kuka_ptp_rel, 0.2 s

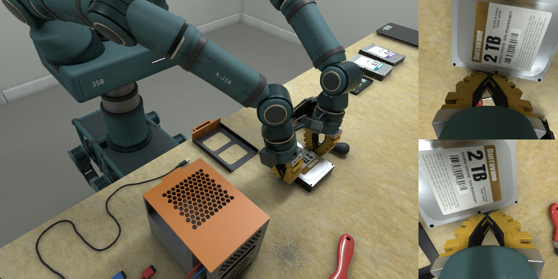R joints -10 80 15 53 -48 41 -46, 731 76 29, 31 13 -94, 95 -3 30, 0. L joints 14 71 14 53 -30 52 -83, 730 214 27, 10 -14 -99, -99 -1 -10, 0. Torso joints 116. Camera 921 -367 557, -52 50 -69, 67 74 3

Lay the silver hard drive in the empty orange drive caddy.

R: PTP_REL {A1 -0.64, A2 0.96, A3 0.14, A4 -1.54, A5 0.22, A6 0.64, A7 -0.09}
L: PTP_REL {A1 -0.61, A2 0.42, A3 -0.13, A4 -0.11, A5 -0.04, A6 -0.17, A7 0.64}
